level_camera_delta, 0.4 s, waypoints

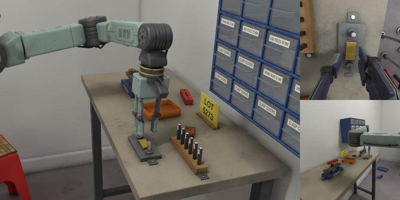R 4 437 819, -6 100 -4, -92 -7 -39, 31. Base. Camera 508, 1 40 92, 100 -3 0

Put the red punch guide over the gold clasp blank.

R511467552488450475503 B500500500
